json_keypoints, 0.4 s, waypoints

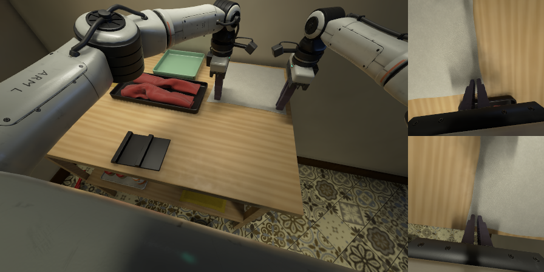R 630 -149 17, 0 0 -100, 100 1 0, 8. L 626 86 17, 0 0 -100, -100 -1 0, 7. Base. Head 14 54. Camera 140 18 423, 56 14 -81, 25 -97 0
{"right": {"points": [629.7, -148.7, 137.4, 615.7, -148.7, 17.4, 643.5, -148.4, 17.4]}, "left": {"points": [625.6, 86.1, 137.4, 612.2, 86.1, 17.4, 639.4, 86.5, 17.4]}, "base": [0.0, 0.0, 0.000], "head": [0.251, 0.948]}

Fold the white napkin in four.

{"right": {"points": [629.7, -148.7, 132.9, 615.1, -148.6, 13.0, 644.0, -148.3, 12.9]}, "left": {"points": [625.8, 86.1, 130.4, 611.6, 86.2, 10.4, 640.2, 86.5, 10.5]}}
